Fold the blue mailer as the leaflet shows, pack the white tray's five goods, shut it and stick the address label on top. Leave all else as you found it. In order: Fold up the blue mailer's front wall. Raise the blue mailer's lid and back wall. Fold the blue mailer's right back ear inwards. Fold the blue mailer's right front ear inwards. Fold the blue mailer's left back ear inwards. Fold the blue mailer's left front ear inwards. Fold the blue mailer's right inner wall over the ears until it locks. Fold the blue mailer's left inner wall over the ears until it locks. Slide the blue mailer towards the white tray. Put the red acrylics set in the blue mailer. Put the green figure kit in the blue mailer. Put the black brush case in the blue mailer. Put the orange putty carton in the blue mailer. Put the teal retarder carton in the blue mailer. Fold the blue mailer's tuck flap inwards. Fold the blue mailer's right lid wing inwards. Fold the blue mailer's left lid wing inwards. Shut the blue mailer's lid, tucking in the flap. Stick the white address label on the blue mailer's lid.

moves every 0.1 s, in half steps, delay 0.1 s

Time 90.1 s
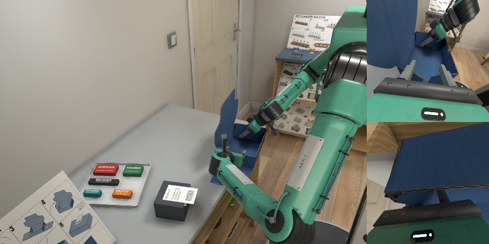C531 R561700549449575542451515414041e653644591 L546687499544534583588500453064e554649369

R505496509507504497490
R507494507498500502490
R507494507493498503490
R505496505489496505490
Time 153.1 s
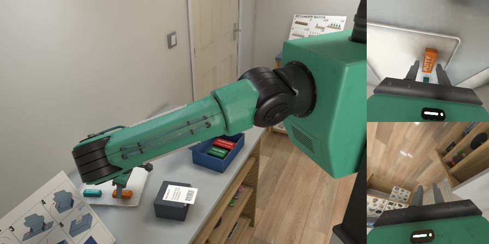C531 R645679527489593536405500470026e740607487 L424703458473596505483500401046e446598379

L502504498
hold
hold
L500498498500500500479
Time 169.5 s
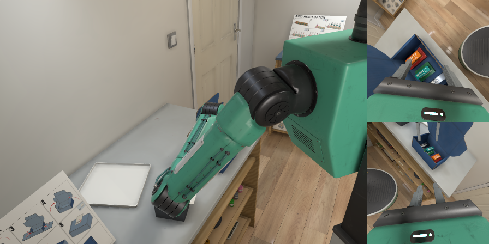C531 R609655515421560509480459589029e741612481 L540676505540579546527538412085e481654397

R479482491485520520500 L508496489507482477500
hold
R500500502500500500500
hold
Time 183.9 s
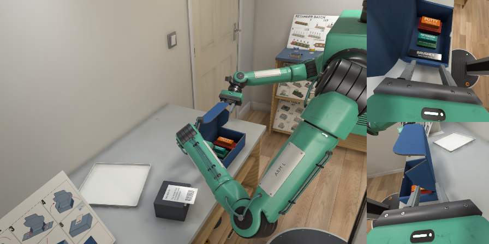C531 R542674548455559433417500555046e659634587 L512681489535578552583500444042e535653379

R542542464536500477539 L442456465516500490473
R525544453529500480500 L440460469515500492500
R519540452527498484500 L440460479516500490494
R513524469516498490500 L437462505518500486500
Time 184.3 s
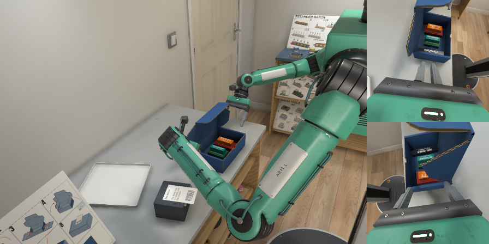C531 R548683540466579449417500555085e657632589 L499672483540569560583500444012e531650376

R508508489 L435464533522500485500
L449476557522498487500
R502500500500500500500 L472490571520498489500
L503508565511500494500
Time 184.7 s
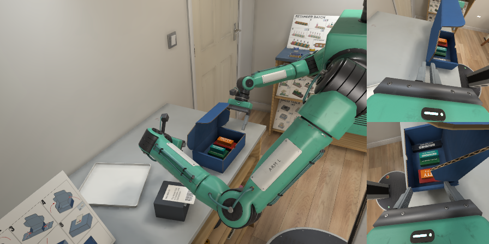C531 R549684539468581451417500555085e657632589 L488668493547554570583500445012e527650389

L523520554
L524516532
hold
hold
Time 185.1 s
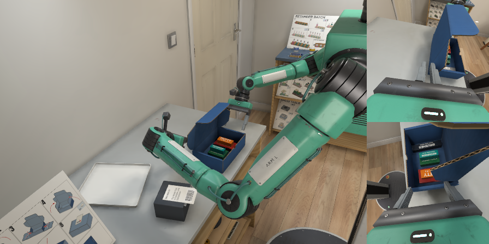C531 R549684538468581451417500555085e657632589 L491670501547553571583500445012e528651395

hold
hold
hold
R504498499 L500500500
R505498497
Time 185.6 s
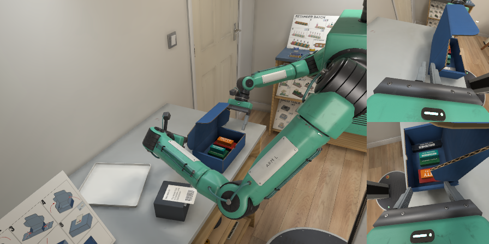C531 R549684538468581451417500555085e657632589 L491670501547553571583500445012e528651395

hold
hold
R490514511500502500500
R479528519500504500500
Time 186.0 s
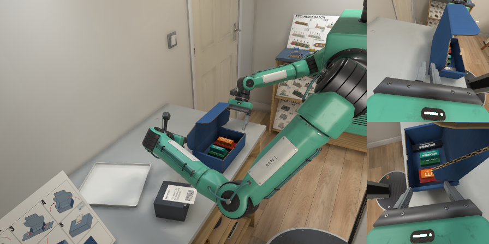C531 R548685539467581451417500556085e656632588 L491671501547553571583500445012e528651395

R484534514500504500500
R495528505 L505498497
R502524502 L518498486502502498500
L531500478507504497503
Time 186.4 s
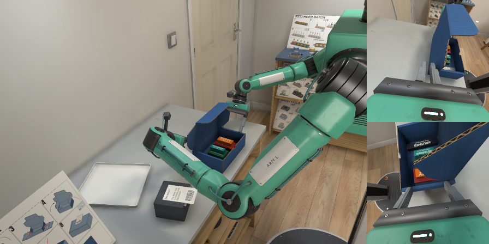C531 R546688541466580450418501557086e655634587 L492670500547552571583500444012e529652394

L540500488509504493500
L544500502511502492520
L544500520511500492500
L542500534511500492510
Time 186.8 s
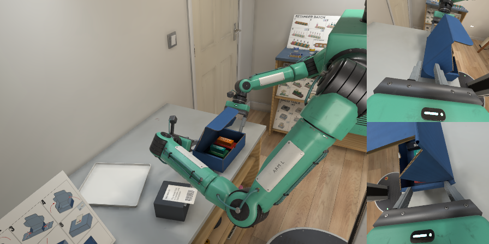C531 R546689541466580450418501557086e655634587 L501670499551545574582500443034e535656391

L536500544511500492500
L535502552511500492496
L526502556513500492500
L516502555511500492478
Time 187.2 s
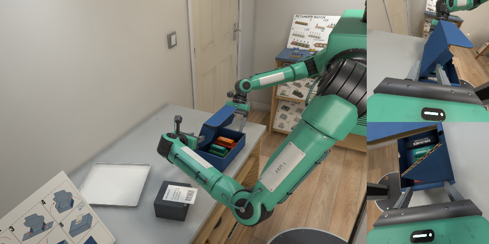C531 R546689541467580450418501557086e655634587 L507670508554535577582500442040e539659398

L507500535507498495500
hold
hold
hold
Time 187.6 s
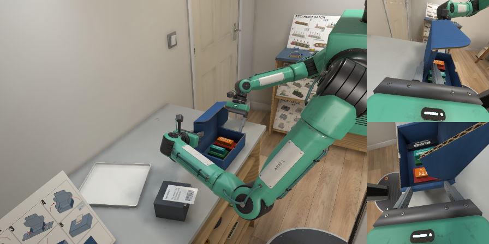C531 R546689541466580450418501557085e655634587 L508670512554531578582500443021e540660401

hold
L500498500500500500490
L500498500500500500490
L500498500500500500491
L500500500500500500494
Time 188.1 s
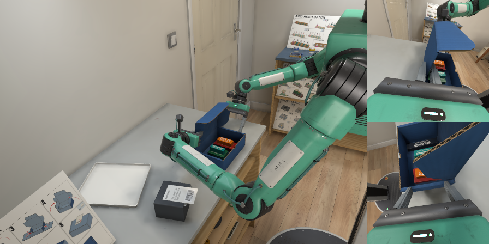C531 R546689541466580450418501557085e655634587 L508670513554531578582500443010e540660401

L500500498500500500495
hold
L504500501
L504500501498500498500
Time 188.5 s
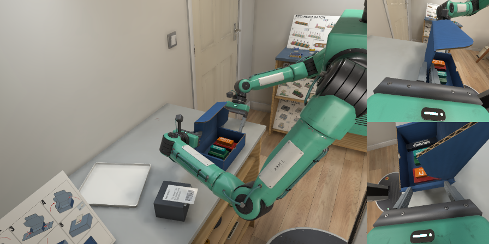C531 R546689541467580449418502557086e655634587 L507670512554531578582501443008e540660401

L504500499498500498515
hold
L498500486496500501520
L491500464491500505500
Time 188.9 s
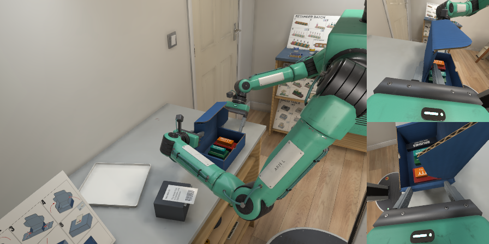C531 R546689541467580449418502557086e654634587 L508670511554532578582501443040e539659400

L483500451487500506500
L474500446487500508500
L478494456493500505525
L494482475502500498500
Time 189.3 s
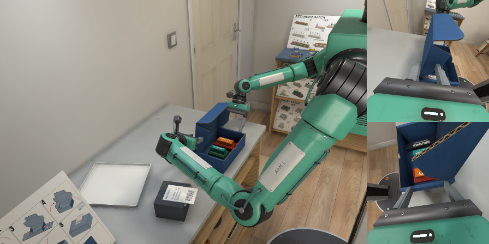C531 R546689541467580450418502557086e655634587 L503670501552541575582500443062e537657392

L506476487509500495528
L509474493511500494500
L514476502509500493513
L524476518507500493500
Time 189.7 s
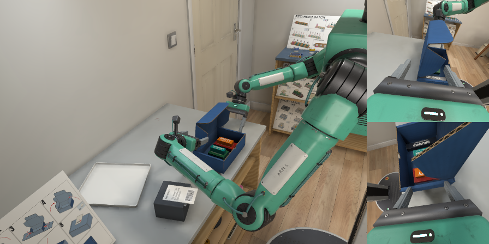C531 R546689541467580450418502557086e654634587 L505665499554534577582500443100e539658390

L533476537
L539480554502500498500
L531486549
L515492524
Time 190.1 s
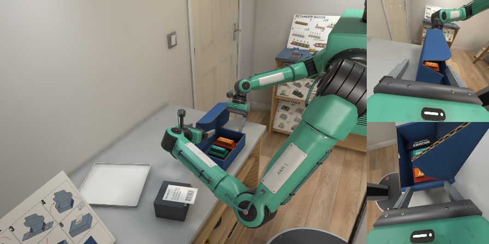C531 R546689541467580449418502557086e654634587 L512661509554531578582500443100e540660396

hold
hold
hold
hold
L500502500
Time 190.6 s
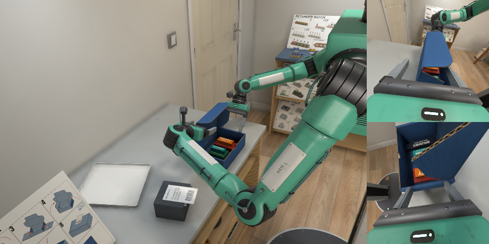C531 R546689541467580449418502557086e654634587 L512660509554531578582500443100e540660396

hold
hold
hold
L527504496
L553506494500498500500
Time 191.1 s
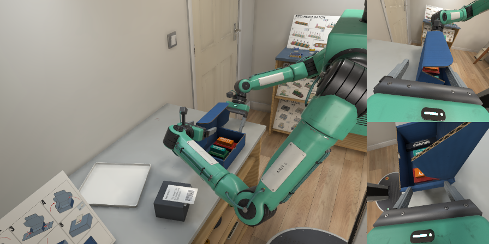C531 R546689541467580449418502557086e655634587 L513661509554531578582500443100e542661395

L563506487500496500500
L558506478
L553514471
L549524469
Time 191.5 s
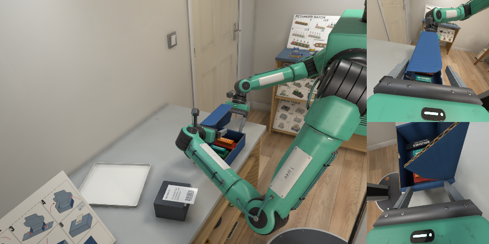C531 R546689541467580450418502557085e654634587 L526662506553531579583500445100e550664387

L540538473
L529546480
L516532490
hold
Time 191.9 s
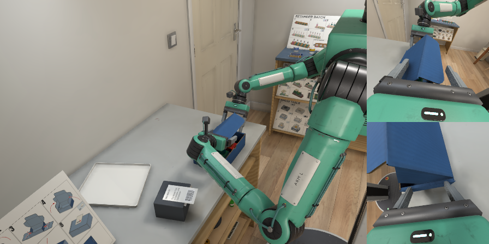C531 R546689541467580450418502557085e654634587 L534670501553531579583500445100e557666382

hold
hold
L489510506498500500479
L478520513
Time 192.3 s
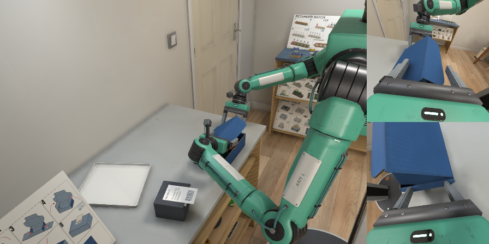C531 R546689541467580450418502557085e654634587 L533671501553531579583500445100e556666383

L476526515
L485542508495500495490
L487550508491500493490
L484534510
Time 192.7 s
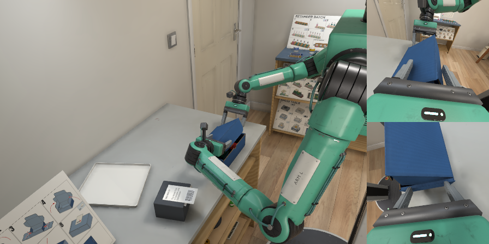C531 R546689541467580450418502557085e654634587 L529676504553530580583502444071e555666386

L489522506494500497506
hold
hold
L498504500
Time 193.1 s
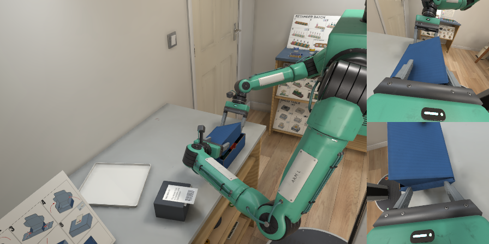C531 R546689541467580450418502557085e654634587 L528679505553531579583501444077e554666388

L496508501
L495514503498498500507
L496518501
L498518500498500500508
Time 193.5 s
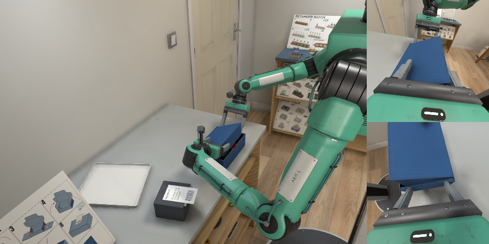C531 R546689541467580450418502557085e654634587 L527680505553531579583501444084e555666388

L498522500
L502520498498500498508
L509518493
L516514488496498497503
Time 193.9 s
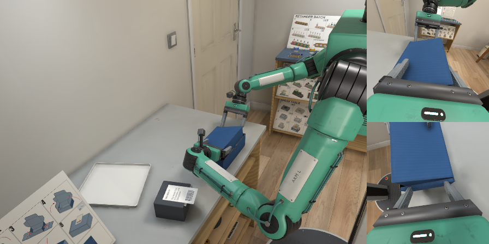C531 R546689541467580450418502557085e654634587 L528683505553530580583502444101e556666388

L520516487
L518516486
L514518488
L509522491
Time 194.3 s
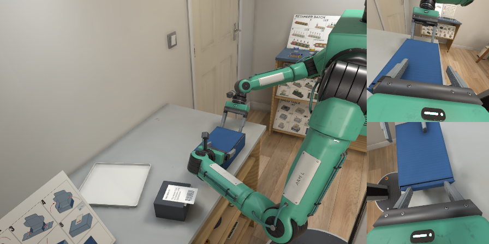C531 R546689541467580450418502557085e654634587 L532686502552530580583501445104e559667385

hold
L503510496496502497503
L499496496
L497480493494500497500
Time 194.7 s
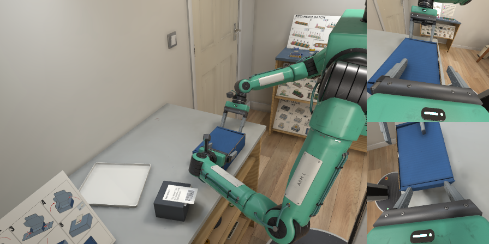C531 R546689541467580450418502557085e654634587 L532686502553530580583502444107e560667385

L497466493
L497462493
L499476496
L498492498
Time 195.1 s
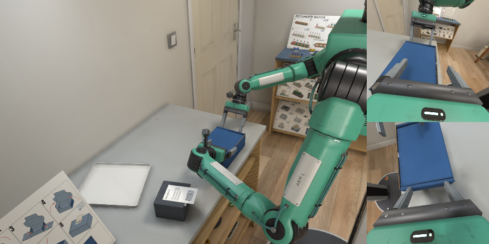C531 R546689541467580450418502557085e655634587 L532680501553531579583500445107e558666383

hold
hold
R499488494 L493498450494482527481
R495460491508498501493 L486496401490466555463
R488450482516478504500e466478513 L486490375488460567500e580468354
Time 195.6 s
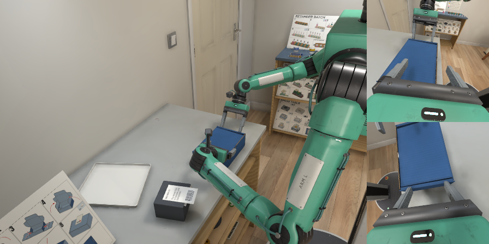C531 R545686541467581451417501556078e654633588 L529680491535543583588515455082e563664369

R487462478525456506493 L486488373488458567471e598462371
R481476479529446506500 L483488378489458565500e615460391
R476482482530444504493 L481488382489458565482e638460415
R475484480530442504500 L479490380488458567500e662462445
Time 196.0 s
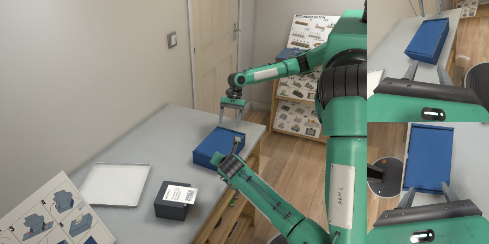C531 R541680537481589458403489521064e640628589 L526677465484555582581555479034e588655344

R475482478530442504492 L475496381488458567497
R477482478530444504500 L461514393486458567500
R475482480531444507493 L447532407486456569500
R472482482531442507500 L433550420486454569500
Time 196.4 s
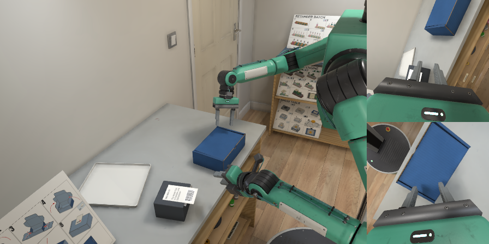C531 R536676532492596474404485475049e624623587 L517678442435540565547588493031e622651346

R470482482530442504493 L433558432487458563500
R470482482530444504500 L457542459492474539500
R471480480529444506493e436462483 L486520486498488514503
R471478478531442507500 L500506498500496502500
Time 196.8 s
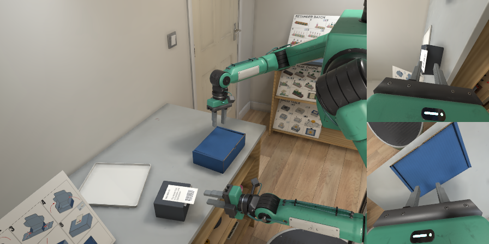C531 R529673529495600493425492435035e610616583 L507686433415520548520598495035e633656362

R475478480530446504500
R484486488518468503500
R494496497506490501500
R502500502
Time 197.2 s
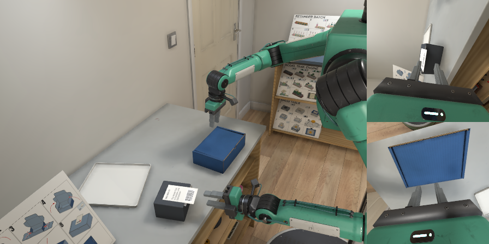C531 R525670526493600505444501417035e602612580 L507687433415520548520598495034e634656363

hold
hold
hold
hold
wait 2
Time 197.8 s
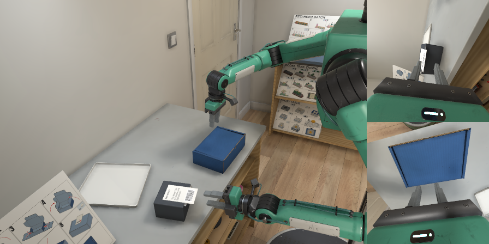C531 R525670526493600505444501417035e602612580 L507687433415520548520598495034e634656363

R502498500
hold
R502498500
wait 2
L485494506
L466492511
L462494513
L466496509
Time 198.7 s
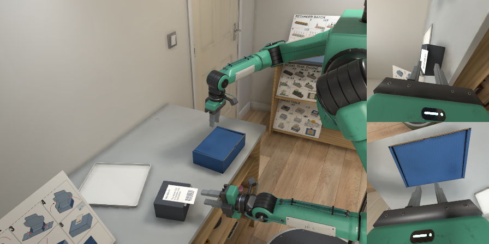C531 R525670526493600505444501417035e602612580 L502686435415520548520598495034e629659365

L471498508
L475498506
L485498504
L496498501500500500466
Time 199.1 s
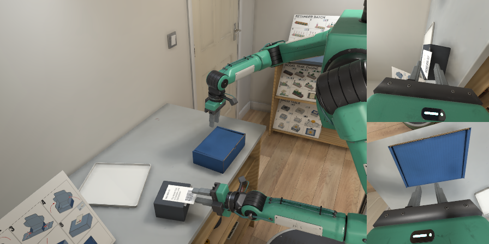C531 R525670526493600505444501417035e602612580 L496686436415520548520598495034e624662366

L502496498
L502492498
hold
L502496500
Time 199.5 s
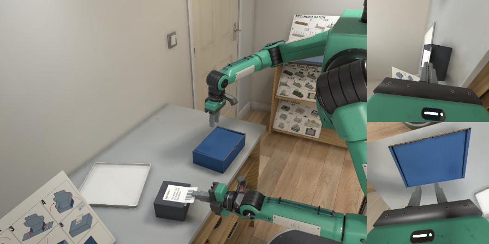C531 R525670526493600505444501417035e602612580 L496685436415520548520598495000e624662366

L500490500
L500480500
L498472500
L498470500
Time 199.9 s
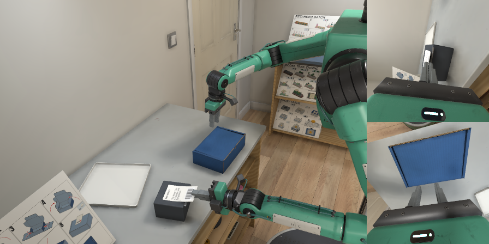C531 R525670526493600505444501417035e602612580 L495682436415520548520598495000e624662366

L498464500
L498458502
L495454503
L494458501
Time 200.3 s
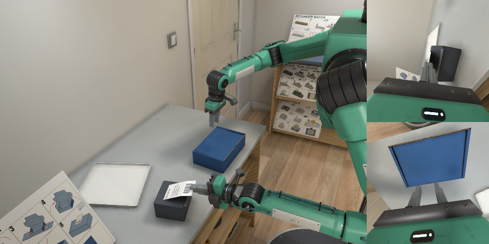C531 R525670526493600505444501417035e602612580 L494674437415520548520598495000e623662367

L498472500
L500488500
hold
hold
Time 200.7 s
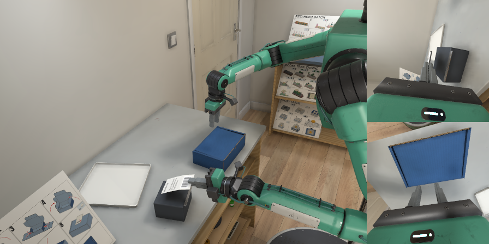C531 R525670526493600505444501417035e602612580 L493670437415520548520598494000e622663367

Le495500493
Le487496480
Le480494469
Le477492464
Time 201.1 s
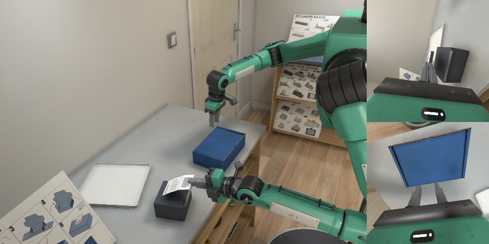C531 R525670526493600505444501417035e602612580 L493670437415520548520598494000e620662364

Le475492464
Le475490464
Le473490464
L502498500e471490465
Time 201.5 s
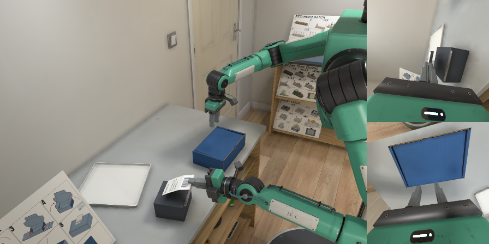C531 R525670526493600505444501417035e602612580 L493670437415520548520598495000e615659356

L520498531500504502500e482498487
L544498573500510502500
L560498600500514500500
L565498606500514500500
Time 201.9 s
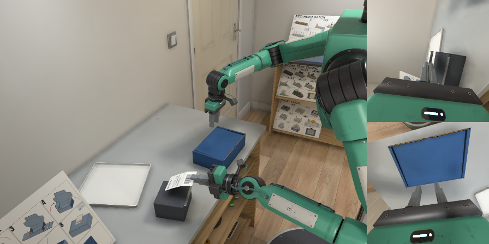C531 R525670526493600505444501417035e602612580 L499670447417520552520598494000e615661358

L563500606500514500500e509520548
L562500604500514500500e502518545
L562500602500516500500
L564500602500516500500
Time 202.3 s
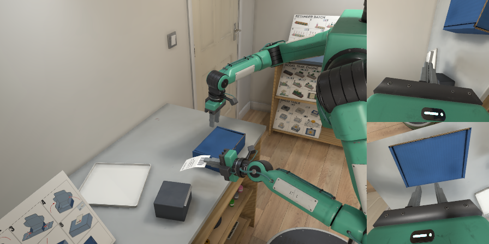C531 R525670526493600505444501417035e602612580 L513670470422520560519598492000e618665369

L564502602500516500500
L564500604500516500500e502516555
L564500602500514500500e500514555
L562500600500514500500e502512557
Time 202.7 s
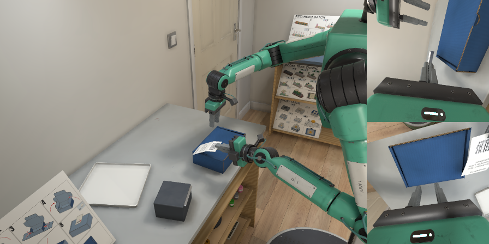C531 R525670526493600505444501417035e602612580 L526671492429520568518598490000e620668382

L556506591500512498500e506508557
L547512578500510500500
L539518562
L533524551e525494550
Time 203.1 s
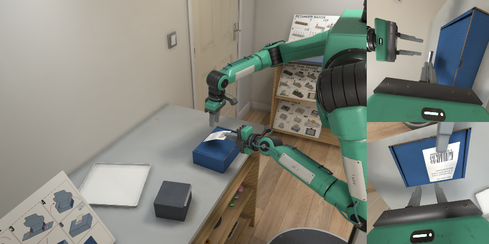C531 R525670526493600505444501417035e602612580 L537673511435520573517598488000e625668395

R502498498 L522518531
L508506511
hold
L500498498
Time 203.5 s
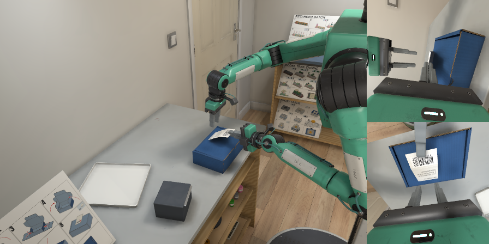C531 R525670527493600505444500417035e602612580 L541676517435520573517598488000e627667399

hold
Le485506494
Le474510486
Le468510483
